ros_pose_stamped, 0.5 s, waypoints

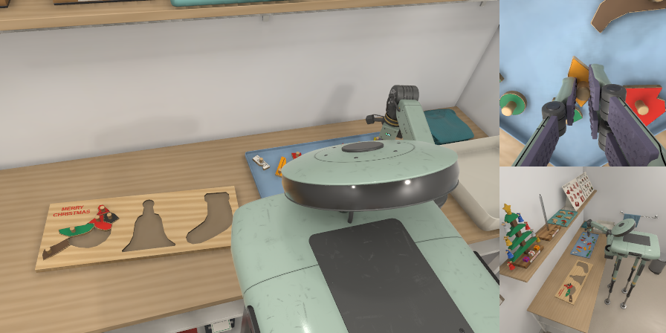R 623 -470 68, 0 0 -100, 75 -66 1, 11. Base. Camera -183 288 976, 66 -22 -72, -26 -96 6
pose: {position: {x: 0.6226, y: -0.4695, z: 0.0680}, orientation: {x: 0.911, y: 0.413, z: 0.001, w: 0.003}}
gripper: {position: 0.0110}
base: {forward: 0.0000, left: 0.0000, turn_left: 0.000}

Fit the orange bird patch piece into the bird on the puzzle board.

pose: {position: {x: 0.6043, y: -0.2924, z: 0.0748}, orientation: {x: 0.846, y: 0.533, z: 0.002, w: 0.001}}
gripper: {position: 0.0074}
